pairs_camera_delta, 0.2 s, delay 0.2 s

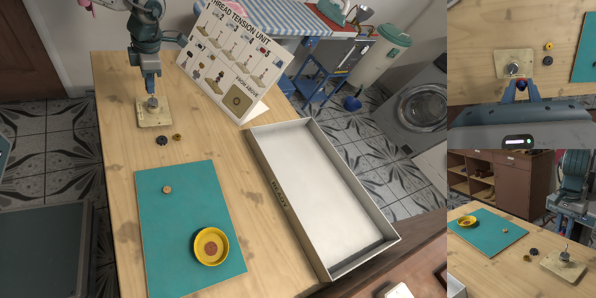R -217 -187 622, -23 55 80, 35 82 -46, 24. Camera 598, 23 -55 -81

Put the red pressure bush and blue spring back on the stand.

position x=-4 y=-15 z=+29 rotation rx=+0.1 ry=+0.4 rz=-0.3 grip=-5
